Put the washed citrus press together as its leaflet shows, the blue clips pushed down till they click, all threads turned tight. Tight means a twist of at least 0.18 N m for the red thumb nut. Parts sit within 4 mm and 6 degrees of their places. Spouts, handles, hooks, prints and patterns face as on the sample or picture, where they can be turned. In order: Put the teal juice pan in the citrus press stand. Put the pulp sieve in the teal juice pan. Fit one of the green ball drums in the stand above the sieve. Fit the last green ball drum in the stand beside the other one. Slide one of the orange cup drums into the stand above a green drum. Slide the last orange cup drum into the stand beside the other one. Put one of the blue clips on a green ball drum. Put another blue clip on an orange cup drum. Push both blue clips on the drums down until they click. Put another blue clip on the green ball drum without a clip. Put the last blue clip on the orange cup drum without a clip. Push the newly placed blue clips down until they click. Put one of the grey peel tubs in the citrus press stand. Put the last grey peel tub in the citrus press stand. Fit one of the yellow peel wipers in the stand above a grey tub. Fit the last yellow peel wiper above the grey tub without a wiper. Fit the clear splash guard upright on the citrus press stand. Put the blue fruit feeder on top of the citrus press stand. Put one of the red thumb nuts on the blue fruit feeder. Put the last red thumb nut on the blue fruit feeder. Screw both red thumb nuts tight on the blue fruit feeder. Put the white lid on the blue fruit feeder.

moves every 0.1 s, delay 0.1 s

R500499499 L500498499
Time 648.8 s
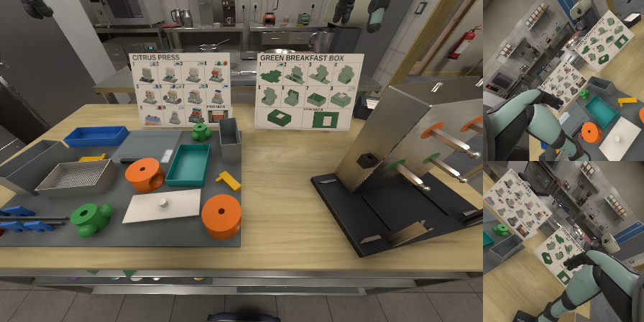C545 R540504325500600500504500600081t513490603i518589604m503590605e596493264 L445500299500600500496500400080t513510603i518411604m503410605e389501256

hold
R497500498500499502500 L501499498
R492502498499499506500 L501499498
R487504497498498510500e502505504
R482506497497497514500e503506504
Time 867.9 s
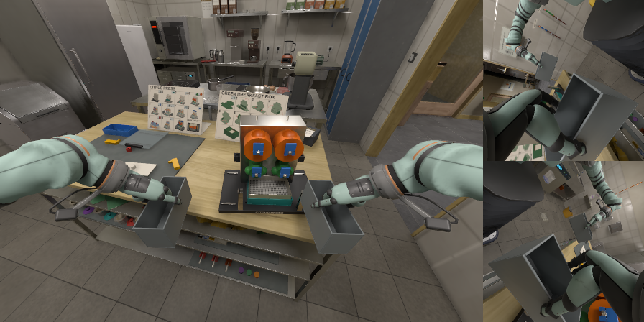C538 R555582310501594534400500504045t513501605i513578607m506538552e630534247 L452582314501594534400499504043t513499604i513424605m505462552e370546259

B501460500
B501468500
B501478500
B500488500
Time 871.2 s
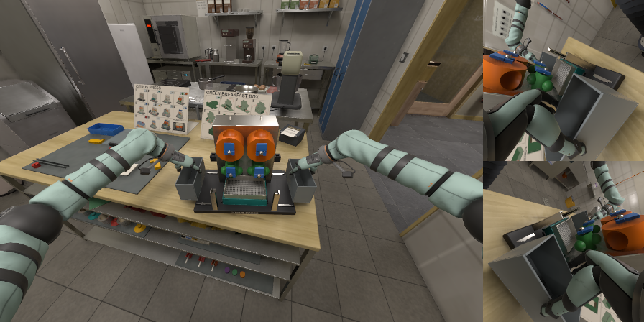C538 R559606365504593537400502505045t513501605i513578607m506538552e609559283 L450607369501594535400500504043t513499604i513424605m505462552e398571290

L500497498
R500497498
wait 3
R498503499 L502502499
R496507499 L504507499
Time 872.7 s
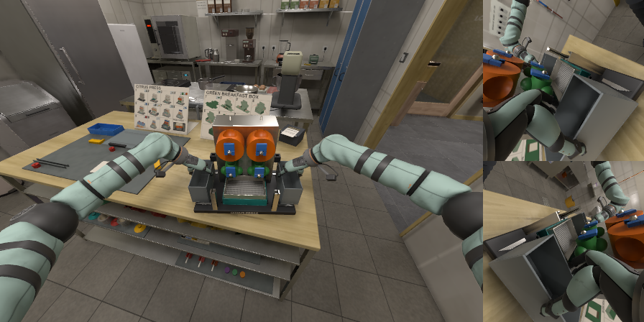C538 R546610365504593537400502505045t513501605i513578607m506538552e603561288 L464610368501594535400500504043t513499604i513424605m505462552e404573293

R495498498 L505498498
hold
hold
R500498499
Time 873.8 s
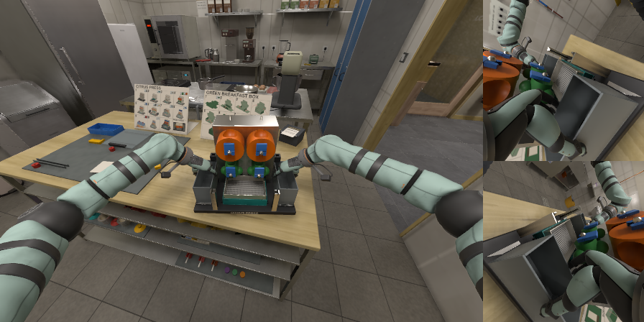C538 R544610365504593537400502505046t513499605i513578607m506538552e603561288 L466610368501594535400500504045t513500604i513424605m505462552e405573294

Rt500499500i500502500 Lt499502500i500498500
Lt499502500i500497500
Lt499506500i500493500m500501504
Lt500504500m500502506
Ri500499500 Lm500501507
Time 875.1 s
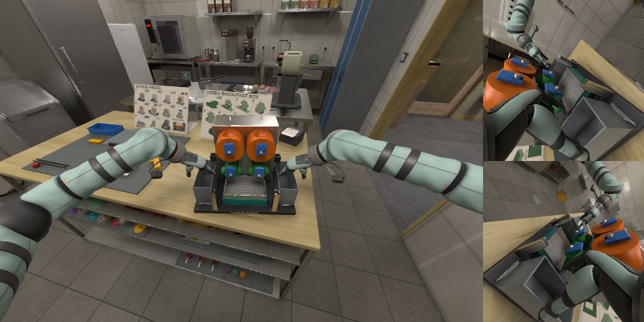C538 R546598352505595531402499520052t513495605i513582606m506537556e612551282 L464598355498596529401502488055t513507604i513415605m505464562e396567289

R508481453492516504500t500499500i500503499m500500505 L496480455492484497500
R508480454492516504500 L496480455492484497500
R508480454492516504500m500500503 L496480455492484497500
R507483459493514503500 L496483460493487497500
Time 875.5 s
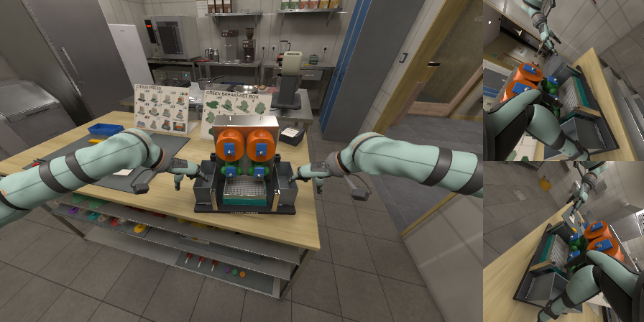C538 R549590332506598519410497544055t513494605i513585605m506537561e622541269 L462590335497598518407504464055t513507604i513415605m505464562e384558280

R505487468494510503500 L497487469494490498500
R503492480496506502500 L498492481496494499500
R501496492
L500498499499499500500
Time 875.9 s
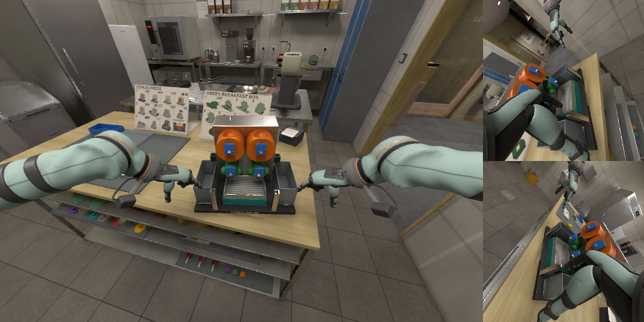C538 R551586321504599512417497556055t513493604i513585605m506537562e627535260 L461586325497599511413503452055t513507604i513415605m505464562e379551274

hold
hold
hold
B501502500
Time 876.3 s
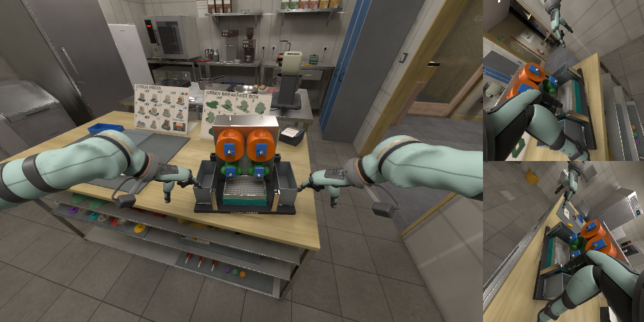C538 R551586320504599511417497556055t513493604i513585605m506537562e627535259 L461585324497599510413503451055t513507604i513415605m505464562e379550273

B502509499
R499499500 B504519497
B507529495
B509538494
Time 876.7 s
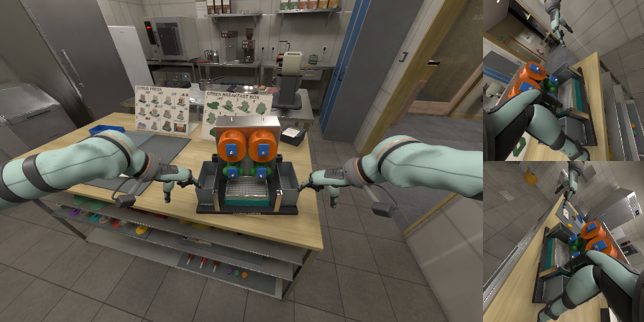C538 R550586321504599511417497556055t513493604i513585605m506537562e626535259 L460585325496599511413502451055t513507604i513415605m505464562e378550273

B511546493
B513552491
B515557490
B515562490
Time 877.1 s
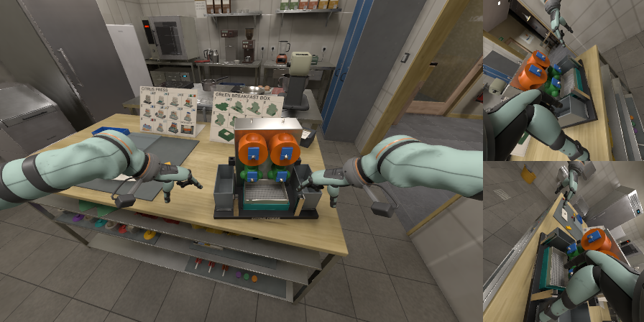C538 R551586321504599511417497556055t513493604i513585605m506537562e629535259 L461585325497599510413502451055t513507604i513415605m505464562e381550272

B515564490
B516564490
B516563490
B515561490
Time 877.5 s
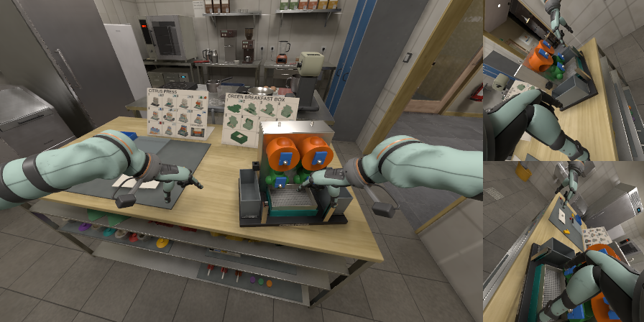C538 R551586320504599511417497556055t513493604i513585605m506537562e630535258 L461585324497599511413503451055t513507604i513415605m505464562e382550272

B514558491
B513552492
B511545493
B509537494
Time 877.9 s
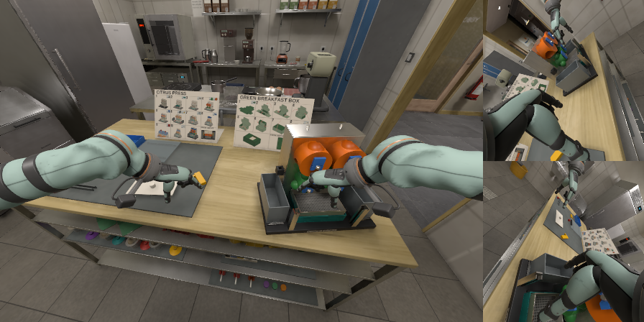C538 R551585320505599511417498556055t513493604i513585605m506537562e630535258 L462586324497599510413503451055t513507604i513415605m505464562e382550272

B507529495
B505519497
B502509499
B501505499
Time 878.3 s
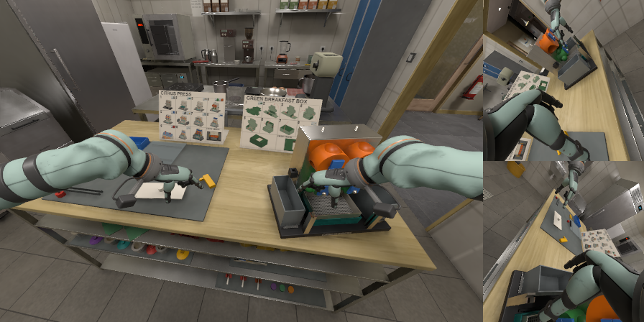C538 R552585320505599511417498556055t513493604i513585605m506537562e629535258 L462586324497599510413503451055t513507604i513415605m505464562e381550273

B501511498
B503521496
B504531495
B506540494
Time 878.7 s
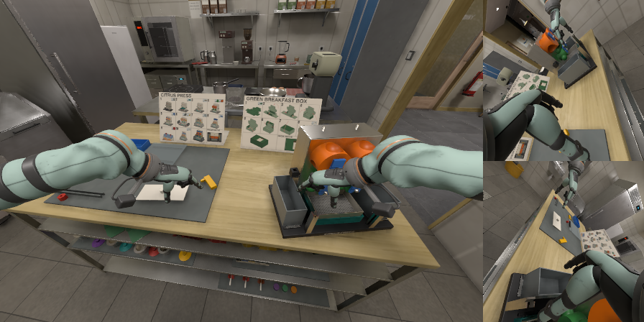C538 R550586321503599511417497556055t513493604i513585605m506537562e625535260 L460585325496599511413502451055t513507604i513415605m505464562e377550274

B507549493
B508555491
B508560490
B509563490
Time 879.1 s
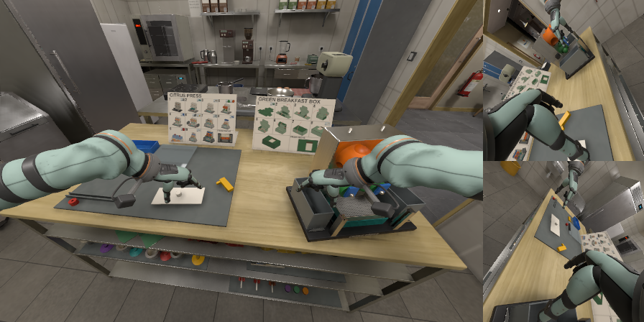C538 R551586320504599511417497556055t513493604i513585605m506537562e630535259 L461586324497599510413502451055t513507604i513415605m505464562e381550272

B509565490
B510566489
B509565489
B509562490
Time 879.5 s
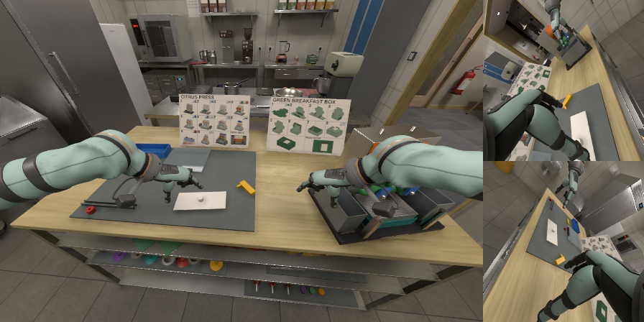C538 R551586320504599511417497556055t513493604i513585605m506537562e630535259 L461585324497599511413503451055t513507604i513415605m505464562e382550273

B508557491
B507551492
B506544493
B505536494
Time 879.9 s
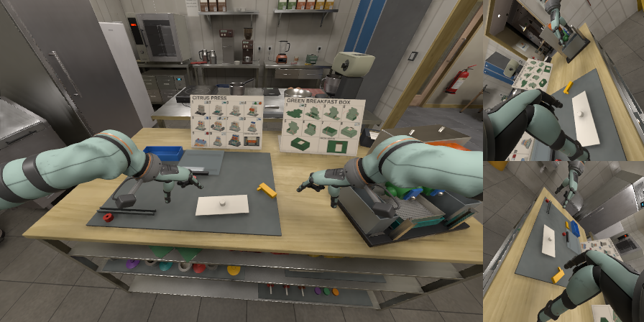C538 R552585320505599511417498556055t513493604i513585605m506537562e630535258 L462586324497599510413503451055t513507604i513415605m505464562e382550273

B504527496
B502517498
hold
hold
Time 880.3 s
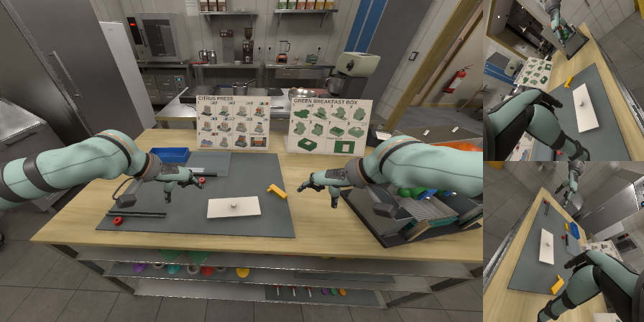C538 R552585320505599511417498556055t513493604i513585605m506537562e629535258 L462586324497599510413503451055t513507604i513415605m505464562e381550273

hold
hold
hold
hold
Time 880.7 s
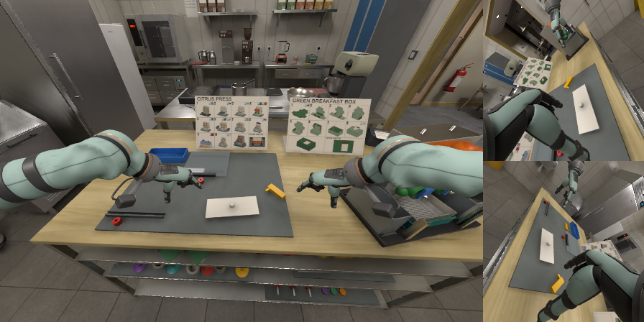C538 R551586320504599511417497556055t513493604i513585605m506537562e626535259 L461585324497599510413502451055t513507604i513415605m505464562e378550274

hold
hold
hold
R500501502502497500500t500503500i500496500 L496500505500497500500t499496500i500503500
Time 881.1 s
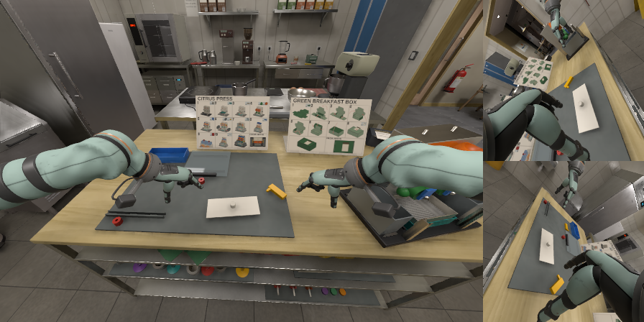C538 R551586320504599511417497556055t513493604i513585605m506537562e627535259 L461585324497599510413503451055t513507604i513415605m505464562e379550274

R498503506505493500500t500508500i500490500 L490503513500494500500t499490500i500508500
R497506511508489500500t500512500i500487500 L484506521499491499500t500487500i500512500
R497507514510486500500t500511500i500488500 L480507528499488499500t500488500i500511500
R497508514510484500500t500510500i500489500 L478508531499486499500t500488500i500512500
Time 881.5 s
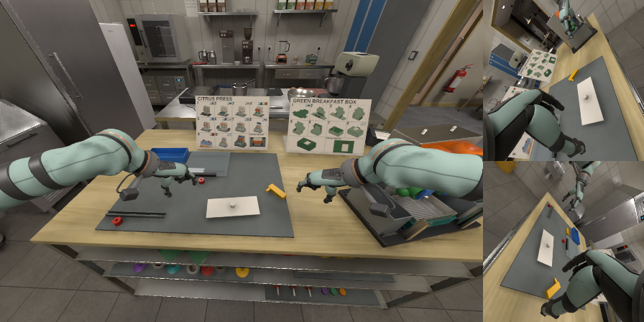C538 R550588325502598520411493544039t513503605i513573605m506537562e627537260 L456588332497600509419503442038t513496605i513425605m505464562e378551273

R498508514510484501500t500509500i500495500 L477509532500485499500t500496500i500503500
R498508514511485501500t500502500i500496500 L477509532500485499500t501491499i501508499m500500499
R497508514511485500500t500501500 L477508532500485499500t500498500i500503500m500500501
R497509514511485500500t500502500 L477508532499485499500t500497500i500505500m500499500
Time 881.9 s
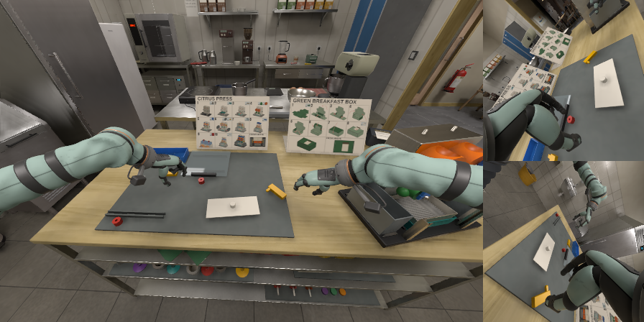C538 R549592332495594535403487520028t513511605i513565605m506537562e626543263 L446592346497600506433503425024t513486604i513435605m505464562e379553274

R498509514511485500500t500504500i500496500 L477508533499485500500t500491499i500510499m500500498
R498508515511484500500t500501500i499500500 L477508533500485500500t500501500i500499500m500500501
R497508515511484500500t500501500i500501500 L477508532500485499500t500503500m500500501
R497508514511485500500 L477508532500485499500
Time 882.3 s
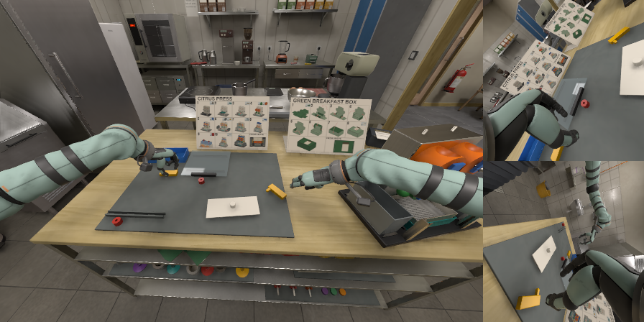C538 R547596339485587547401486494024t513513605i513563605m506537562e624552266 L436597361497600504452502412019t513483604i513439605m505464562e382556278

R498508514511485500500 L477508533500485499500i500498500
R498509515511484500500 L477508533500485499500
R498509515511484501500 L478508532500485500500
R498508515511485501500 L478508533500485500500
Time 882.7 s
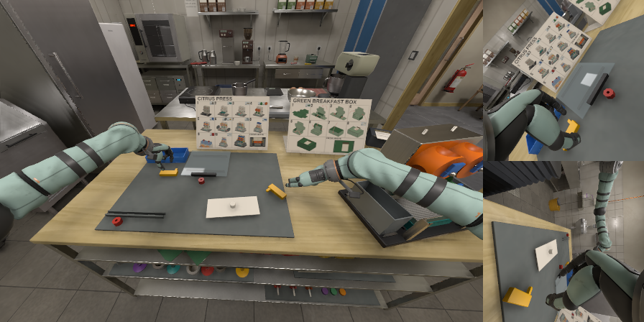C538 R546601346472579555406489469025t513513605i513565605m506537562e621562271 L426601376499600501473501404024t513486604i513435605m505463562e388560284

R498509515511485500500 L478510532500485499500
R497510516511485499500 L480515528500487500500
R497513515511486500500 L483521524500489500500
R498525512509488500500e480517513 L488527517500492500500
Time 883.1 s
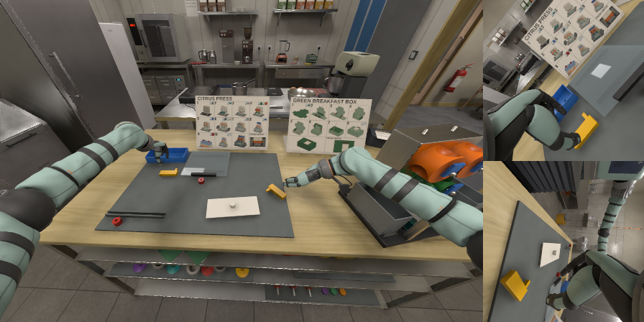C538 R544605354458569559416495446025t513513605i513565605m506537562e614572276 L416608389500600499493499400024t513486604i513435605m505463562e398562293

R499536509507491500500 L494530509501495500500
R500533504504495500500 L498524503
R500525500 L500516499501499501500
R500513498 L500508498
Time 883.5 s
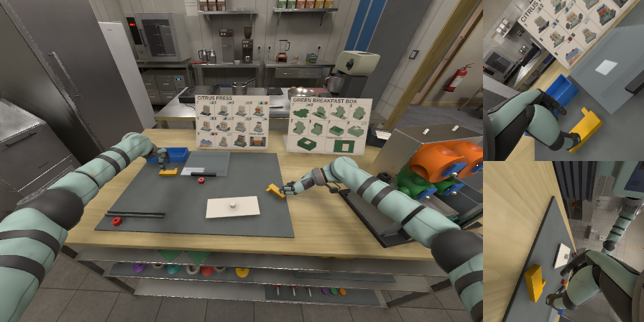C538 R544619357451564559423499436025t513513605i513565605m506537562e606580279 L414620393500600500499500400024t513486604i513435605m505463562e407567296

hold
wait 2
L501498498
hold
hold
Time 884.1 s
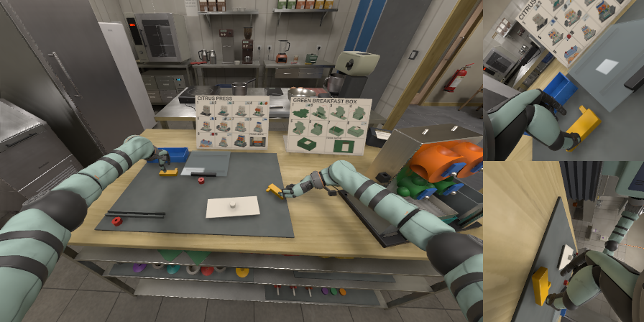C538 R544622357451564559423500437025t513513605i513565605m506537562e605582279 L414621393500600500500500400024t513486604i513435605m505463562e408568297

hold
hold
hold
L501498497
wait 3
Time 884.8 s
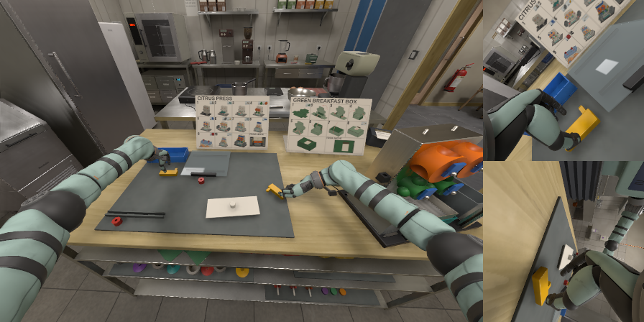C538 R544622357451564559423500437025t513513605i513565605m506537562e605582279 L414621393500600500500500400024t513486604i513435605m505463562e407568296

R499504499 L500503498
R499510499 L501509497
R499512499 L502512497
R499512499 L501513497
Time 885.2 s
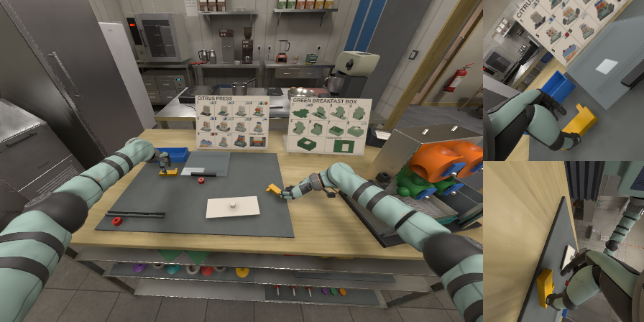C538 R544625357451564559423500437025t513513605i513565605m506537562e604583279 L414624393500600500500500400024t513486604i513435605m505463562e408569296

R500512499 L500512497
R501510498 L500509498
R500505498 L501504498
hold
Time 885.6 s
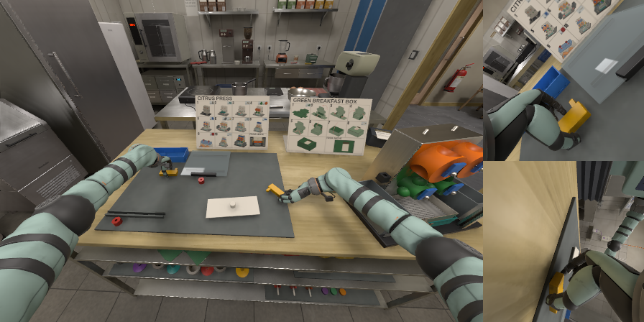C538 R543630357451564559423499437025t513513605i513565605m506537562e602586279 L414630393500600500500500400024t513486604i513435605m505463562e410572297

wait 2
Rt500506500i500495500 Lt500495500i500505500
hold
Rt500506500i500495500 Lt500495500i500505500
Rt500505500i500495500 Lt500496500i500505500
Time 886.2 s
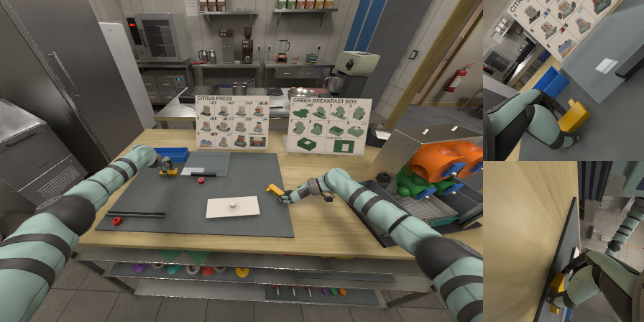C538 R543630357451564559423500437019t513517605i513561605m506537562e602586279 L414630393500600500500500400019t513483604i513439605m505463562e410572297

Rt500505500i500495500 Lt500496500
Rt500501500i500499500 Li500505500
Rt501513497i502488497m500500499 Lt500495499i500506499
Rt502525491i503477491m500500497 Lt501482495i502518494m500500498
Rt503533485i505469485 Lt503471489i505528488m500500497
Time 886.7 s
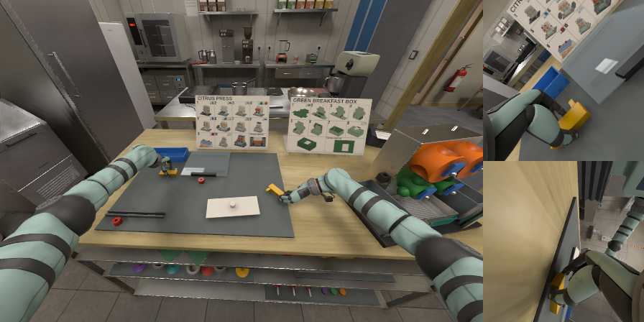C538 R543630357451564559423500437014t513521605i513558605m506537562e602586279 L414630393500600500500500400014t513480604i513443606m505463562e410572297

Rm500500497 Lt503469487i505529486
R500495499t503532485i506468485m500500497 L500493498t503468486i506531485m500500497
R500488499 L500484498
R500478498500500499500t503532486m500500497e506487503 L501471497500500499500m500500497
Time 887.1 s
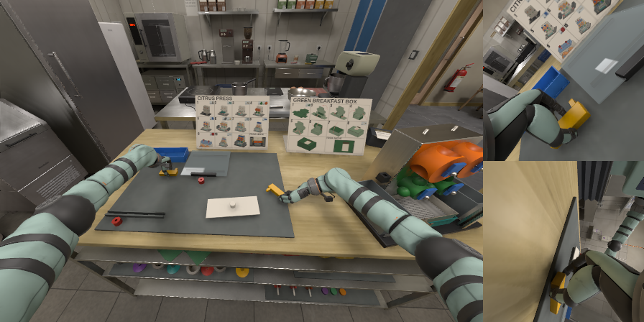C538 R543630357451564559423500437011t513523604i513557605m506537558e602586279 L414629393500600500500500400011t513478604i514444605m506463559e410572297

R500468498e509482503 L502457495499499499500
R501463495501501497500e512480500 L503455491496497497500
R501465489503503493500m500500498e518477495 L507464484493493493500m500500498
R501471485504504489500 L511475479490491490500
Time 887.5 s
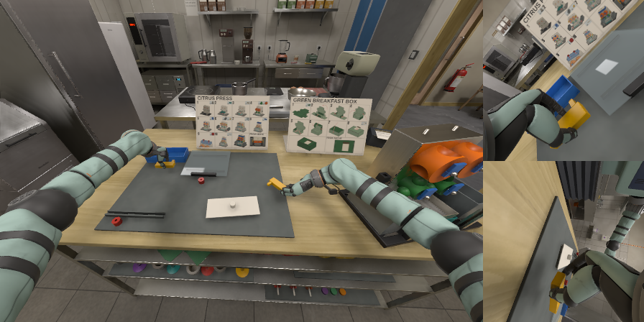C538 R544616356455566561422504438011t513523604i513557605m506537555e610576278 L415612390504600496503496400011t512478604i513444605m506463556e402564295

R501480484504505487500 L512483478489490489500
R500485484505505486500m500501498 L512486478489489489500t504469486m500500498e495490498
R500487483505505486500 L511488478488489489500
R500486483504505487500 L511488477488490489500
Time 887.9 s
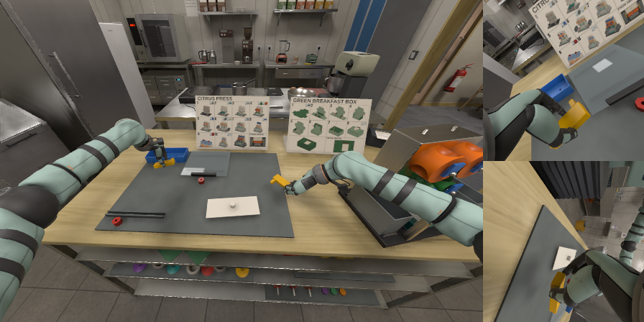C538 R544609350472568567420522444012t513523604i513557605m506537553e615568276 L420606382519597484515481403011t512478604i513444605m506463554e399561293

R500486483504504487500 L512489477489490489500
R501487483504504486500 L512489477489489489500
R501487483504505486500 L511489477488489489500
R500487483505505487500 L511489477488489489500
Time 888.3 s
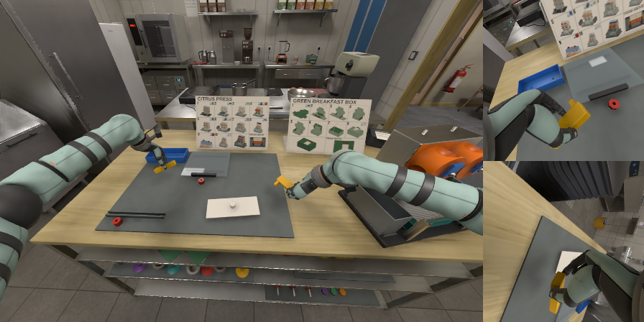C538 R545603343493567574424544453012t513523604i513557605m506538552e619555274 L427601371540587472527460413011t512478604i513444605m506463553e394558290

R500487483505505487500 L512489477488490489500
R501487483504505486500 L512489477489490489500
R501487483504505486500 L512489477489489489500
R500488484504506486500 L512489477488489489500
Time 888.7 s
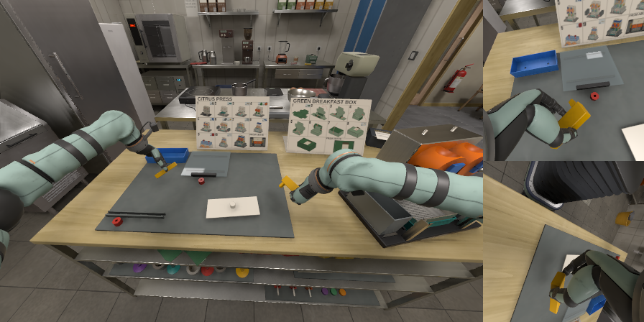C538 R546599337510561578430561462012t513523604i513557605m506538552e618550275 L431597362555576466532443424011t512478604i513444605m506463553e391556288

R500488484504506486500 L512489477488490488500
R501488484504505486500 L512489477489490488500
R501488483504505487500 L511490477489489489500
R501487483505505487500 L512490476488489489500
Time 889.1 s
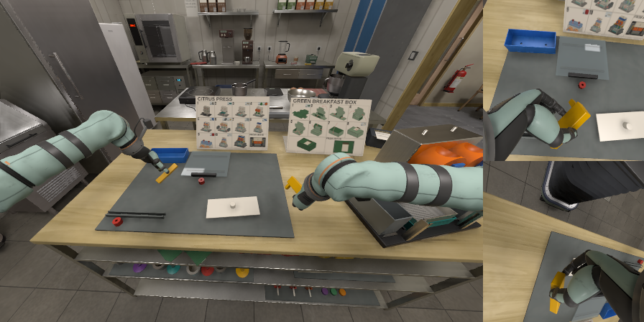C538 R547593330529552581442577472012t513523604i513557605m506538552e614544280 L437592353572560465532426440011t512478604i513444605m506463553e386554283

R501487484505505486500 L513489476488489489500
R501488484504506486500 L512489476489490489500
R501489484504506486500 L512490477489490489500
R501489484504506486500 L512490476488489488500
